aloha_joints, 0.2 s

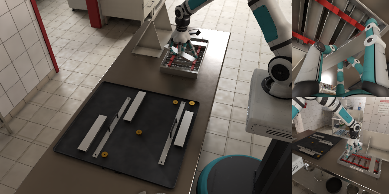R joints 32 38 94 1 46 -99, 558 -312 93, 4 -1 -100, 41 91 1, 39, tips 0 -29 146, 95 -31 143, 16 22 145, -16 22 146, -96 -32 142. Torso joints 742. Base. Camera 278 907 933, 27 -67 -69, -94 -34 -4
[0.566, 0.658, 1.637, 0.019, 0.804, -1.724, 0.25, 0.000, -0.029, 0.146, 0.095, -0.031, 0.143, 0.016, 0.022, 0.145, -0.016, 0.022, 0.146, -0.096, -0.032, 0.142, 0.742, 0.000, 0.000, 0.000]

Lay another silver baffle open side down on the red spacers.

[0.648, 0.712, 1.543, 0.031, 0.840, -1.961, 0.15, 0.000, -0.016, 0.141, 0.095, -0.031, 0.143, 0.016, 0.012, 0.142, -0.015, 0.011, 0.142, -0.096, -0.031, 0.143, 0.742, 0.000, 0.000, 0.000]
